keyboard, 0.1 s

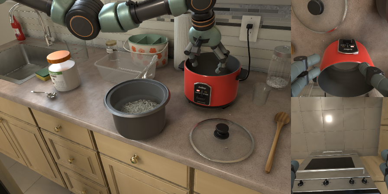R -195 291 -21, 0 100 0, 49 0 87, 126, tips 0 -75 146, 12 74 147, -12 74 147. L 162 342 655, 17 95 26, -84 0 54, 62, tips 0 40 146, 12 -39 146, -12 -39 146. Camera 580, -5 56 82, 100 9 0

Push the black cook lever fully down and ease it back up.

L> d1 f4 w1 x1
